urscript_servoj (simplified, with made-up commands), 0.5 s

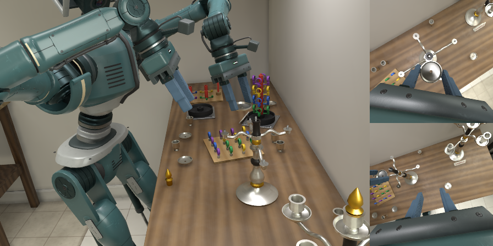R joints 130 66 -102 119 -79 83 38, 433 -254 1183, 41 12 -90, 27 -96 0, 42. L joints 113 15 -103 95 -85 70 55, 490 -22 1090, 32 -14 -94, -41 -91 -1, 53. Torso joints 428. Base. Camera 708 -873 1439, -38 83 -41, 92 37 -10
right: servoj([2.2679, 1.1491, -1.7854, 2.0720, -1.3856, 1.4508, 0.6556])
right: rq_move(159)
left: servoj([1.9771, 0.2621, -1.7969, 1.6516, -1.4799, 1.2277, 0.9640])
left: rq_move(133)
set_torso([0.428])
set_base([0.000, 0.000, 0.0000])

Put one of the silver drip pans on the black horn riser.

right: servoj([2.2685, 1.1491, -1.7851, 2.0729, -1.3854, 1.4511, 0.6566])
left: servoj([1.9257, 0.2163, -1.8040, 1.4986, -1.4829, 1.2171, 0.8600])
left: rq_move(156)
